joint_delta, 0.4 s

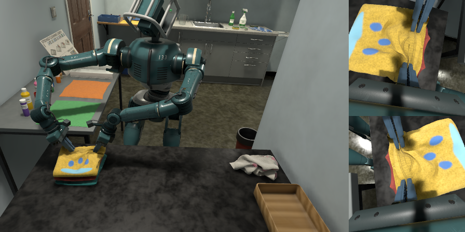R joints 79 60 -102 84 -63 64 -91, 458 -292 809, -9 47 -88, 97 23 2, 4. L joints 78 -2 -104 78 -106 47 9, 434 -180 808, 14 -46 -88, -97 -23 -3, 3. Torso joints 369. Base. Camera 1224 261 1540, -85 -9 -52, -15 99 8

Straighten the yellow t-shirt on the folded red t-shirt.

R508539508552485476504496 L523495493538456518557497 B500500500
